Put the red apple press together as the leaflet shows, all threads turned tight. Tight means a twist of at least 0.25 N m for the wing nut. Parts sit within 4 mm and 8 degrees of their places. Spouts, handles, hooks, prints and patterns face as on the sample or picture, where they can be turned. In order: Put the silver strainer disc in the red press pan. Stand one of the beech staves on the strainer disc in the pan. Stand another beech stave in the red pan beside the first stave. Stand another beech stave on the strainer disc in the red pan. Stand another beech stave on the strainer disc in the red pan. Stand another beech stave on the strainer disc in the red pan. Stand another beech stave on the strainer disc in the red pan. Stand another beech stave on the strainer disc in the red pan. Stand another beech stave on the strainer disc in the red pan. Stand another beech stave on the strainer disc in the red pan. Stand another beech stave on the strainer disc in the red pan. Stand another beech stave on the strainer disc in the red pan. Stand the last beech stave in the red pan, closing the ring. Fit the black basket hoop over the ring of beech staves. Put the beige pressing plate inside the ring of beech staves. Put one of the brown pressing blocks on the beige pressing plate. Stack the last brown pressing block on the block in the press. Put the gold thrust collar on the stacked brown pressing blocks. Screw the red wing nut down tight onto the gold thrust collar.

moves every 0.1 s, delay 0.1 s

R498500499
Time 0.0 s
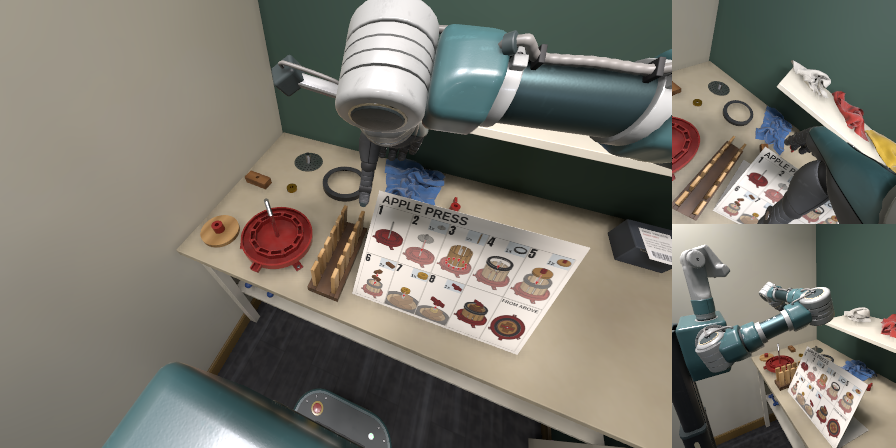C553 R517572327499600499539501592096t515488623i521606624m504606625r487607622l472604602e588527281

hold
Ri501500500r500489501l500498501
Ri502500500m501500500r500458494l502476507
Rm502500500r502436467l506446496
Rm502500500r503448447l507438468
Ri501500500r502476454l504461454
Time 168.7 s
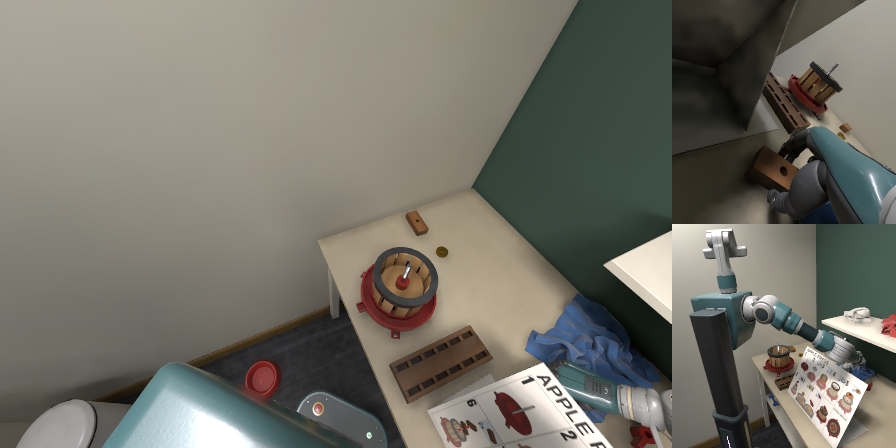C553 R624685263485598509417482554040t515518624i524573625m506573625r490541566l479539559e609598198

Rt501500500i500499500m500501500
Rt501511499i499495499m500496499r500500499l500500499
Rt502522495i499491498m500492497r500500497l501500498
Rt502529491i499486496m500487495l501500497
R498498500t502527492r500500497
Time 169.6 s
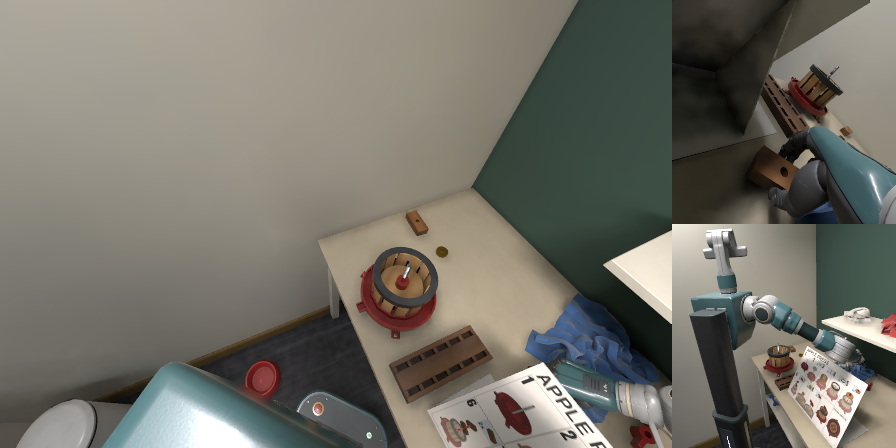C553 R622683264484598508416482551035t515521624i523570625m506570625r490541561l479540555e609597198

R460483521498484502500
R457481522498483502500m500487496r500501497l500501498
R454482521498482501500
R454483519498481501500
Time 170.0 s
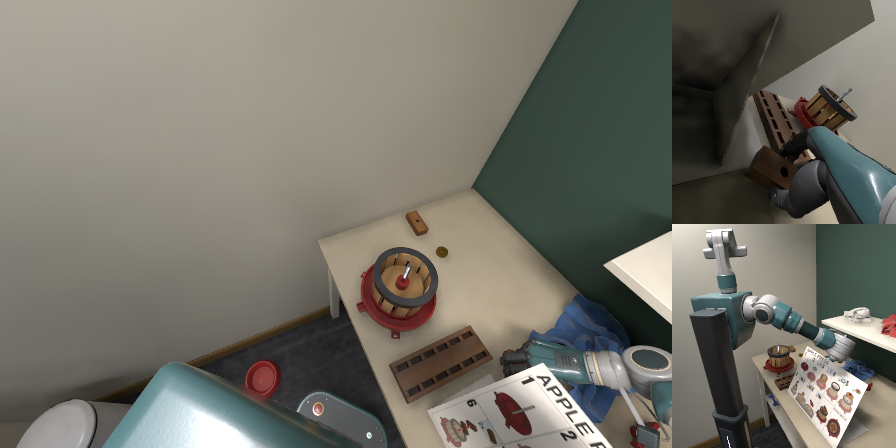C553 R606676272481598502407482531034t515521624i523570625m506571625r491541558l479540552e611596201

R454485517497482501500r499501499l500501499
R455486516497482500500
R456486514497482500500
R456485513497482499500e497507526
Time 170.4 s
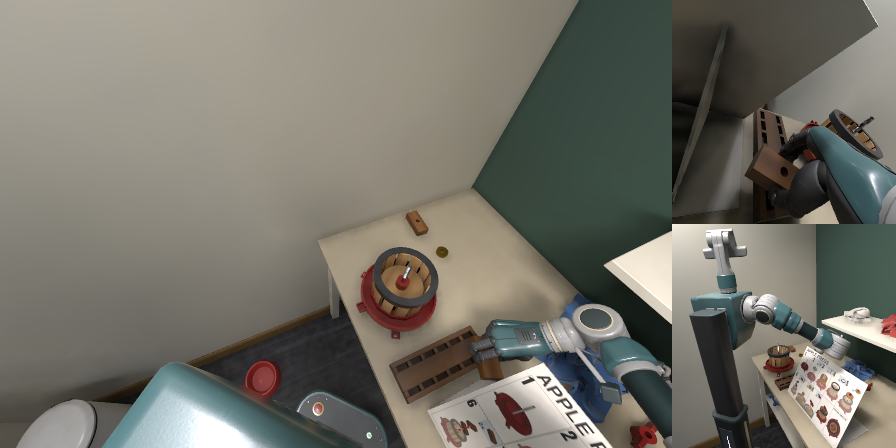C553 R588670279482598493402482506034t515521624i523570625m507571625r490542557l478541551e610599209

R456481512497482499500
R457475512498483499500
R462468513500486500500
R467462515502489501500
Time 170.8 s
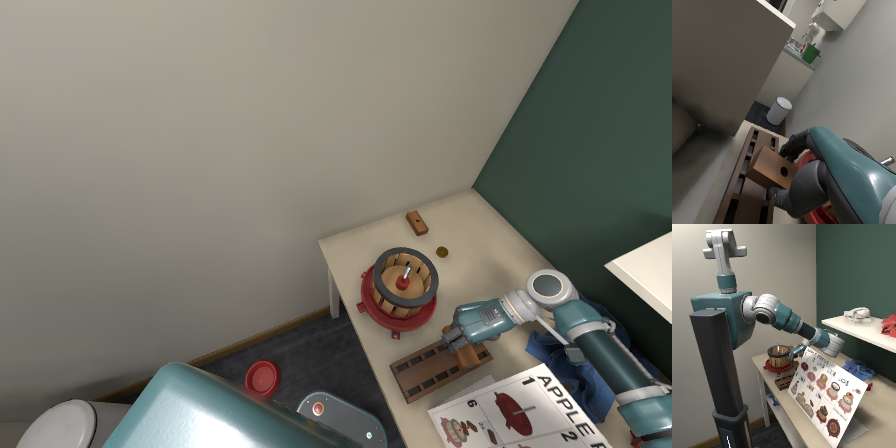C553 R571661284486598486403483482034t515521624i523570625m507571625r490542556l478541551e609602219

R473459519503492502500
R476459523503495503500
R478462529504496503500
R479465533504497502500
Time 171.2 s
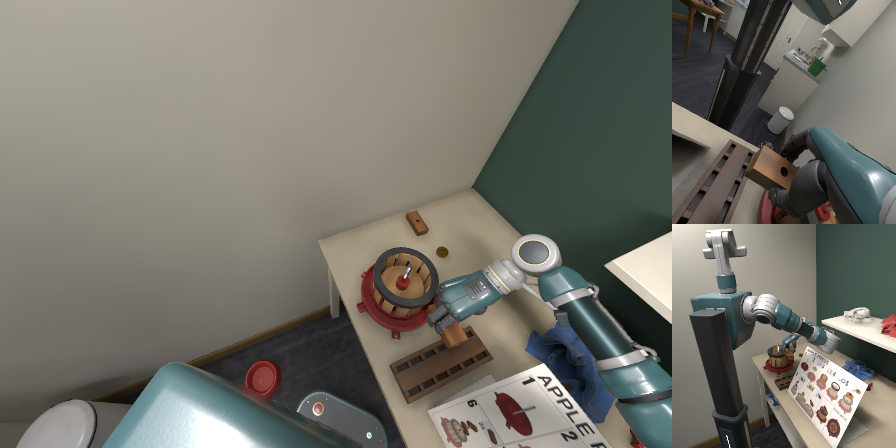C553 R559643294484598489406482471034t515521624i523570625m507571625r490542556l478541551e607603233

R479469537503497502500
R479473540502498501500
R478481543502497501500
R478488544502497500500
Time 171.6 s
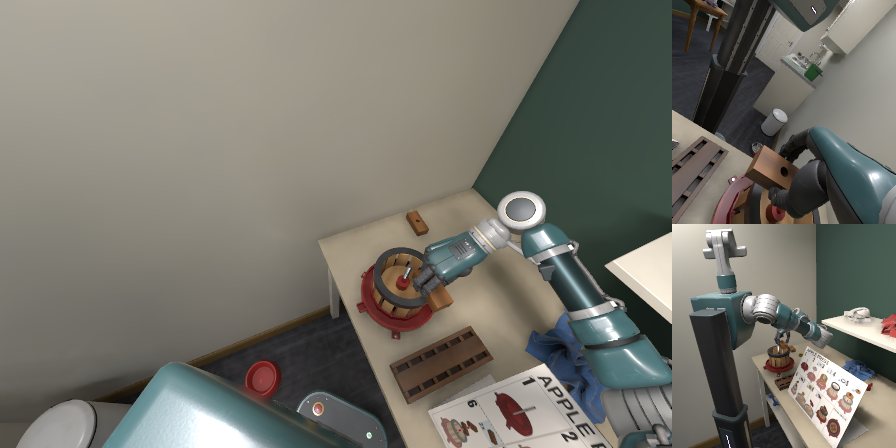C553 R551632311483598492408481466034t515521624i523570625m507571625r490542556l478541551e601602250

R482497537502498499500
R487502526502498499500
R493503512
R497501503
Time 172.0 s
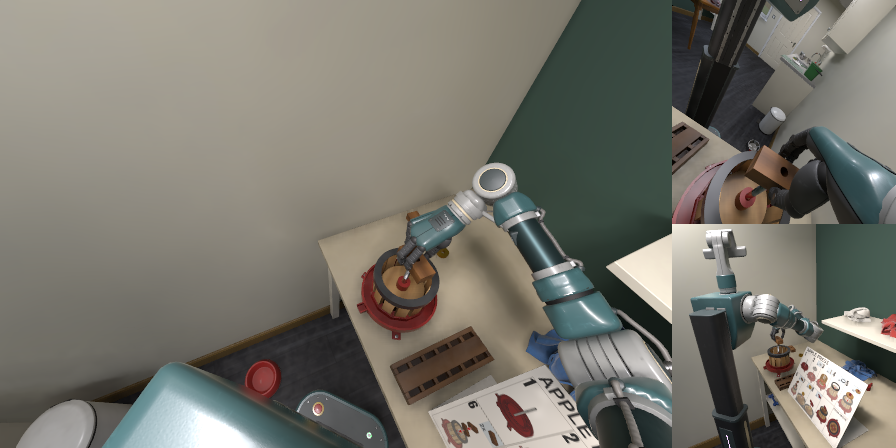C553 R546632322483598493409482463034t515521624i523570625m507571625r490542556l478541551e595600260

hold
hold
R498502500500501498500
R497505500500501497500
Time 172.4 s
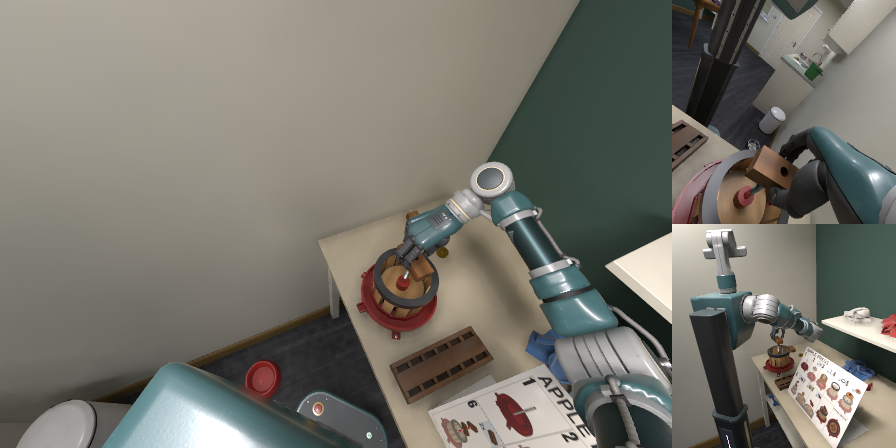C553 R546633323483598494409482463034t515521624i523570625m507571625r490542556l478541551e594600261

R497506499500501498500
R498507499
R499508499
R499509499500500499500
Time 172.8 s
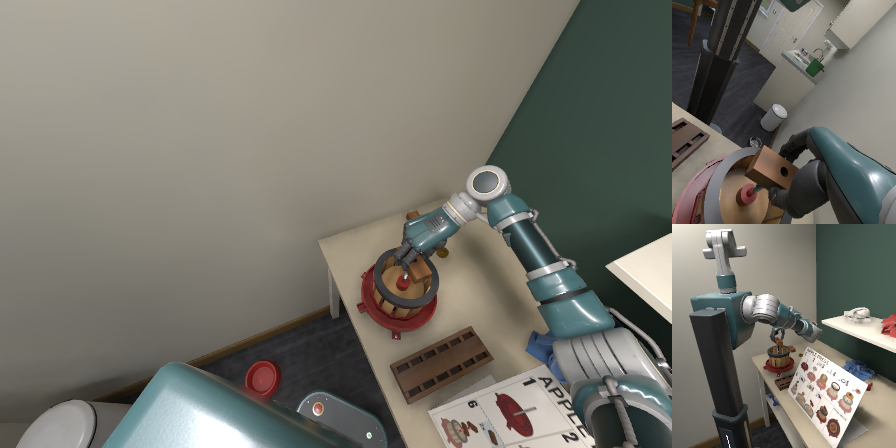C553 R546636323486599494408484464034t515521624i523570625m507571625r490542556l478541551e594601261

R498513499
R498518499e498502499
R499524499
R500528500
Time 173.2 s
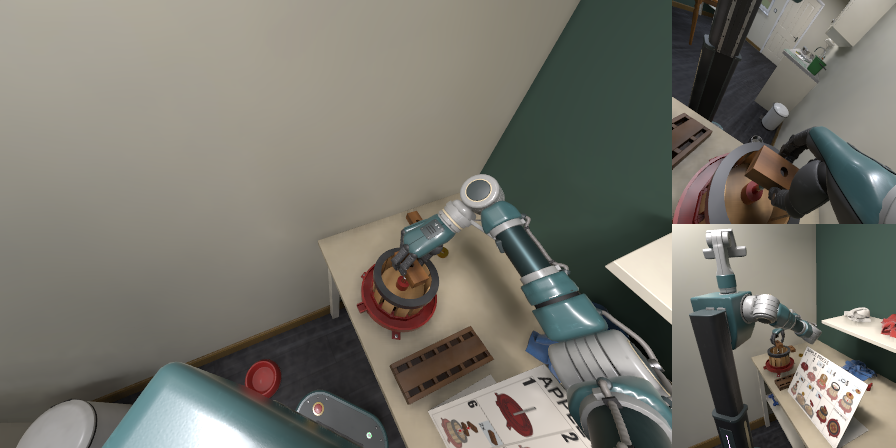C553 R546644323486599493408485464034t515521624i523570625m507571625r490542556l478541551e593603260

R499530499
R498529499
R498523499
R498515499
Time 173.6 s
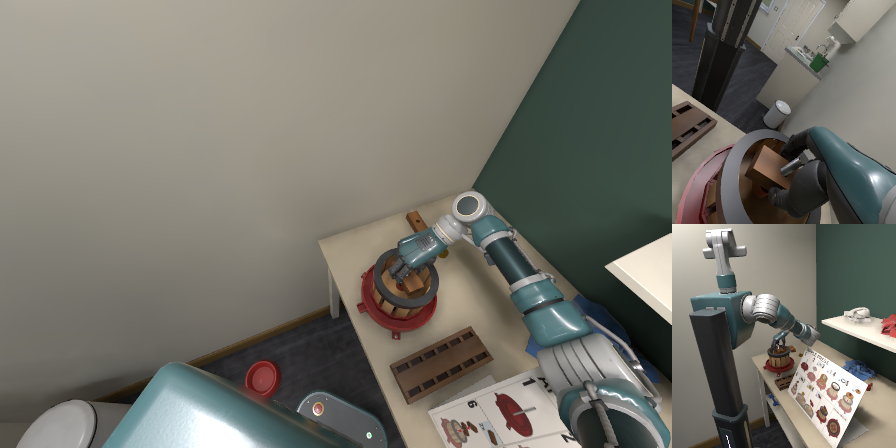C553 R546655322486599493408485464034t515521624i523570625m507571625r490542556l478541551e590606260

R499506500
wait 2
R499500499
Rt503522494i499489497m499490497r500501499
R499499499t501508499i500496499m500496499r500501500
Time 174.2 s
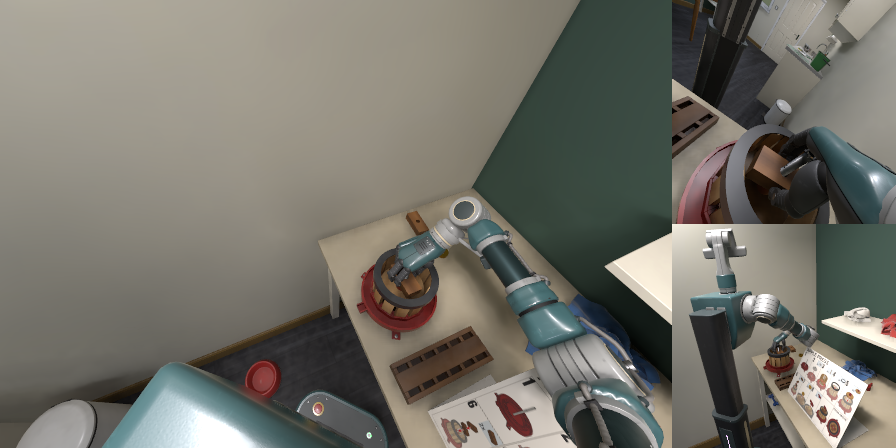C553 R546657323486599494408485464034t515521624i523570625m507571625r490542556l478541551e589607260

Rt500499500i500501500m500501500r500499500
R499498500t500499500i500501500r500499500
R499497500t500499500i500502500m500502500
R498494500t500498500i500502500m500502500
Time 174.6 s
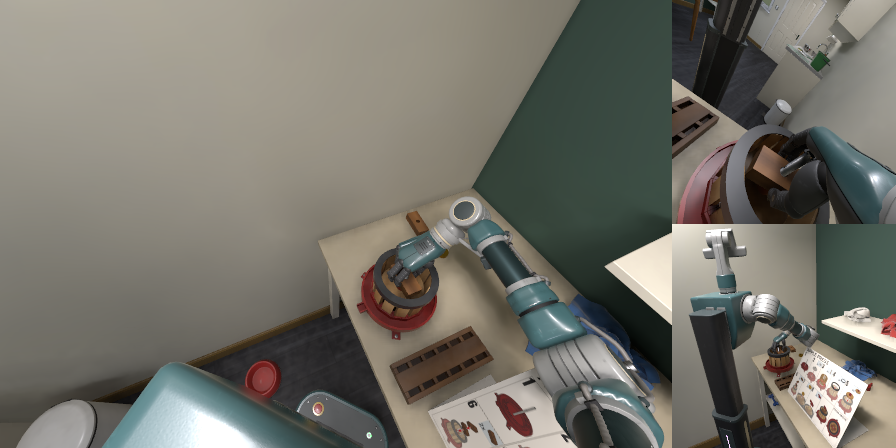C553 R546657323486599494408485464039t515519624i524572625m507573625r490542556l478541551e589607260

R498490499t500495500i500505500m500506500r500500502l500499501
R499484499t500491500i500510500m500511500r500499504l501498503
R499478499t500492500i500510500l500498505
R498470499r500499506
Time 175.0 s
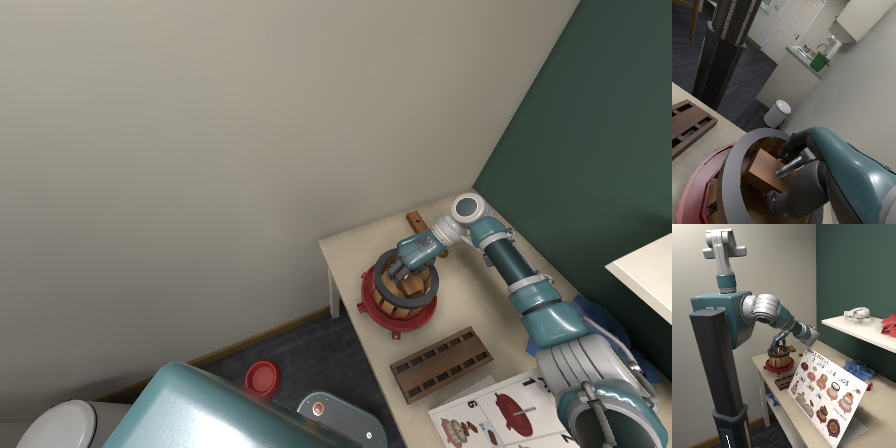C553 R546652323487599494408485464052t515513624i524580626m507581625r490541559l479540553e591605260

R499466500
R502469506r500500504l501500502
R504476513r500500502
R508482524r500500502l501500502
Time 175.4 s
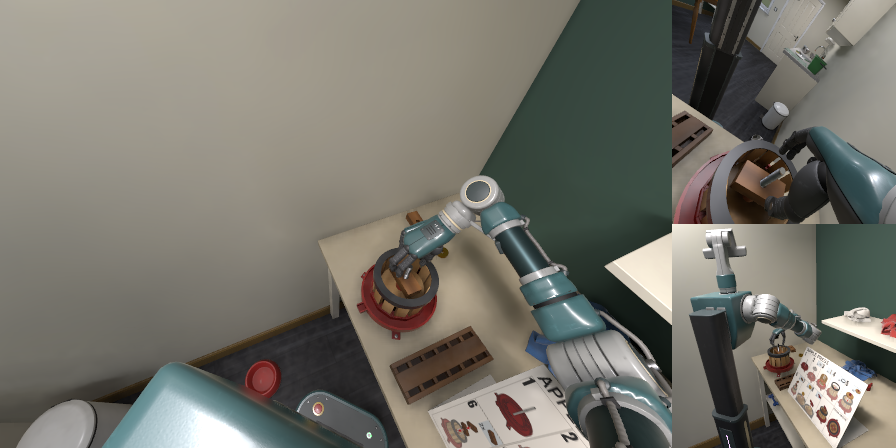C553 R546641324487599494408485464060t515509624i524584625m507584625r490540564l478539556e593602261

R512486534l500500502
R515491540
R515496539
R512499530l500500501
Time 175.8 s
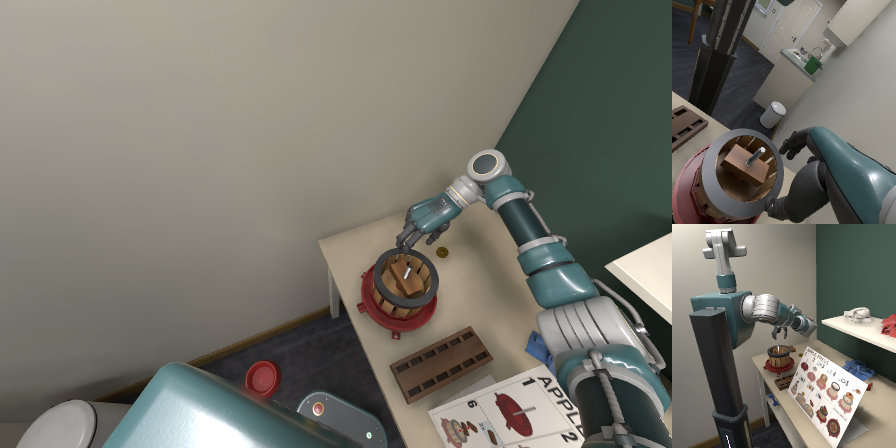C553 R552635338486599493408485464060t515509624i524584625m507584625r490540566l478539559e585592276

R508500521e486477523
R504500510
hold
hold
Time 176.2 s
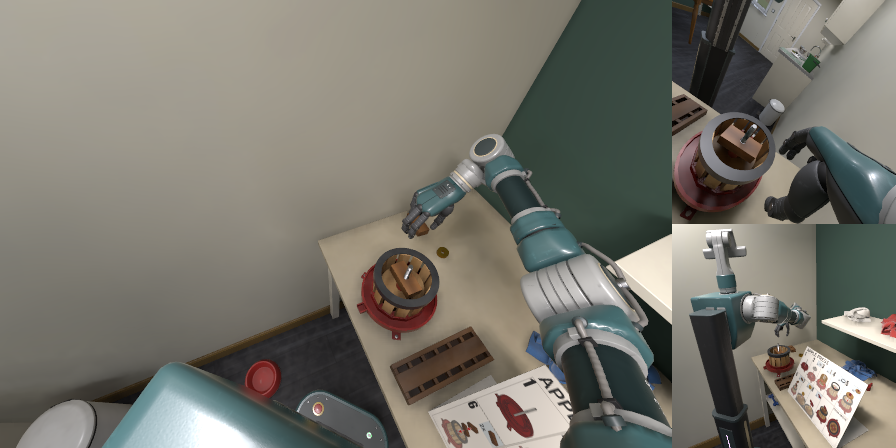C553 R556635346486599493408485464060t515509624i524584625m507584625r490540566l478539560e582586281

R498500499
hold
hold
hold
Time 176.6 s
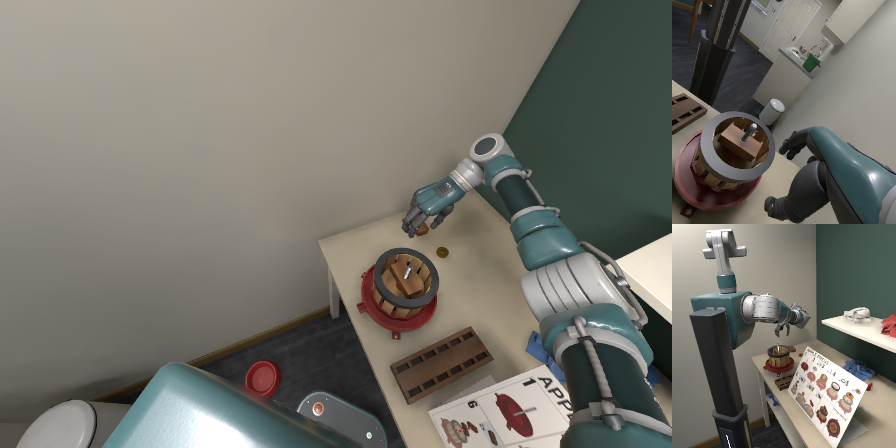C553 R556635346487599494408485464060t515509624i524584625m507584625r490540566l478539560e582586282

hold
hold
R498499498
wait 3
B502500500
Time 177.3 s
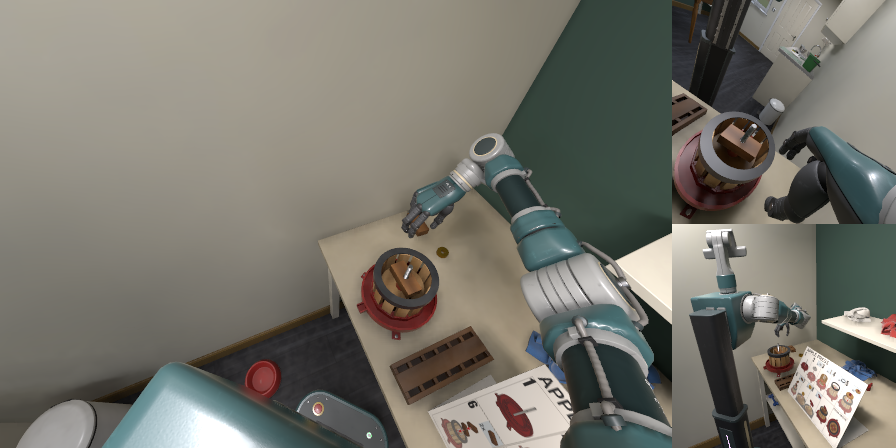C553 R556635346487599494408485464060t515509624i524584625m507584625r490540566l478539560e582586281

B509501500
B519501500
B530502500
B538502501
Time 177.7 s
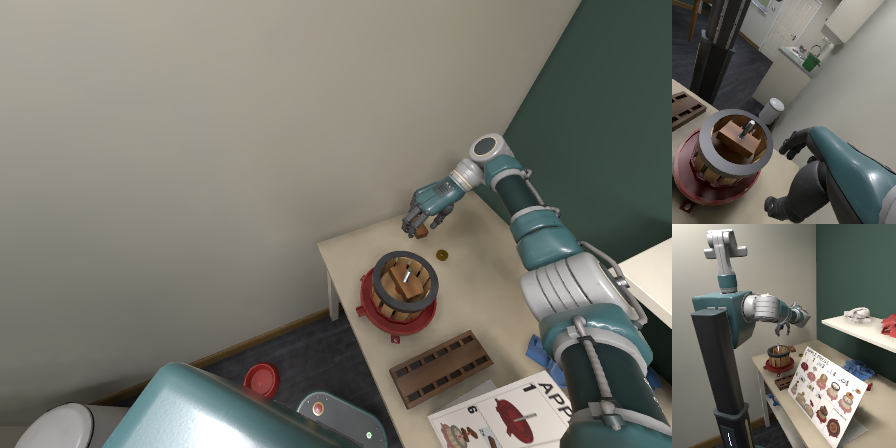C553 R556635347487599494408485464060t515509624i524584625m507584625r490540566l478539560e582586282

B543503501
B545503501
B544503500
B541503500
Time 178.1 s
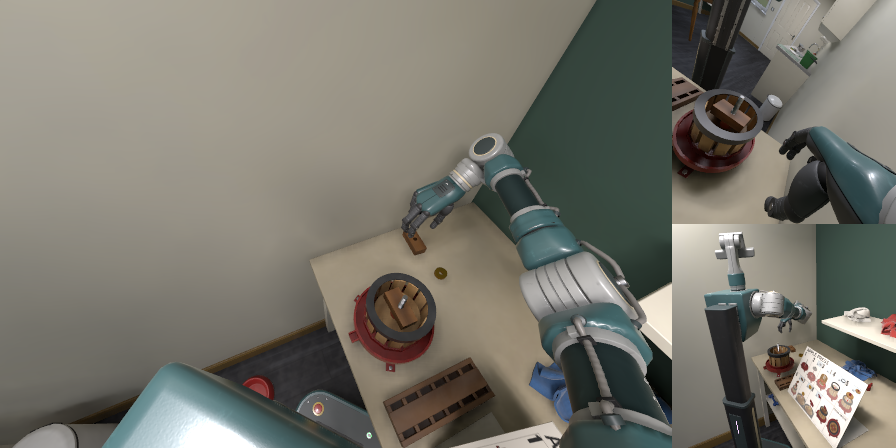C553 R556635346487599493408485464060t515509624i524584625m507584625r490540566l478539560e581586279

B535502500
B528502500
B518501500
B508501500
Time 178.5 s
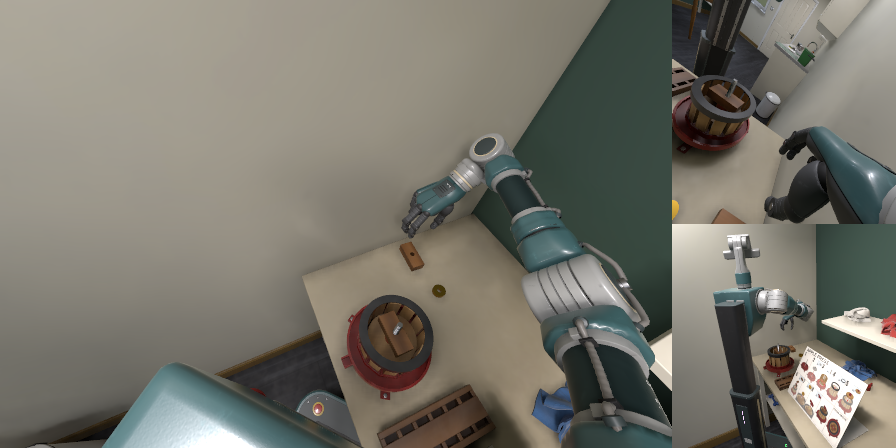C553 R555635345487599493408485464060t515509624i524584625m507584625r490540566l478539560e582586280

hold
hold
hold
hold
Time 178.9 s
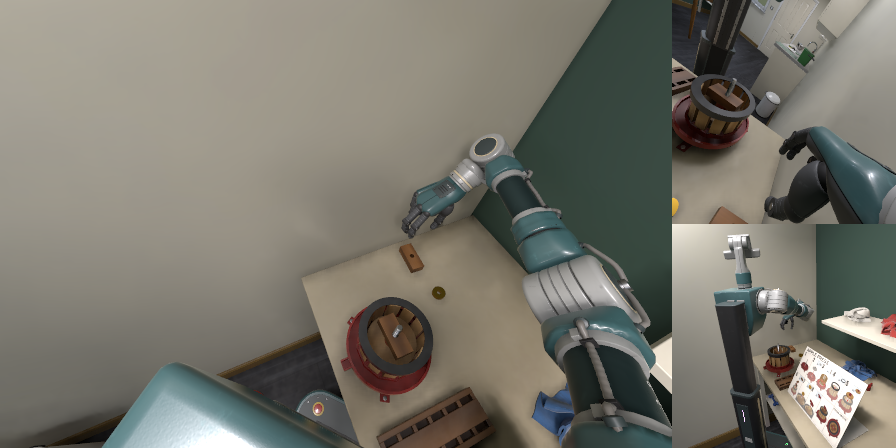C553 R556634346487599494408485464060t515509624i524584625m507584625r490540566l478539560e583587281

hold
R499501499
R499507498e499507501
R498515498e499516501
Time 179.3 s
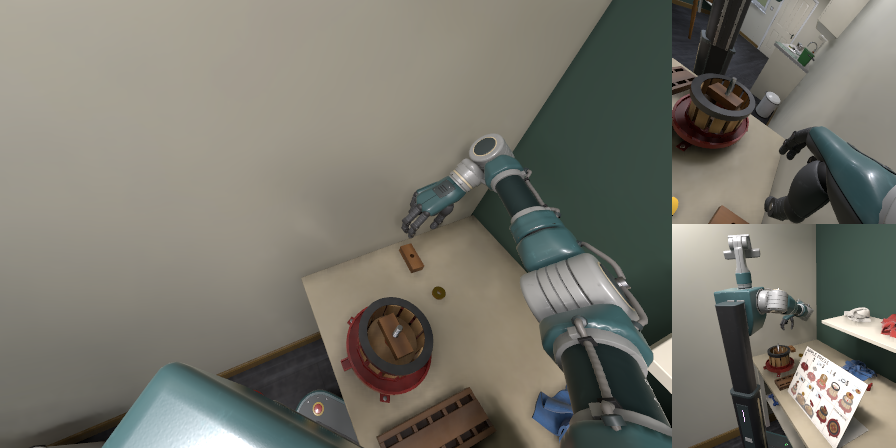C553 R556635346487599494408485464060t515509624i524584625m507584625r490540566l478539560e582586281

R498523499e498522502
R498526499e497523502
R499527499e496522502
R498523499e497521502
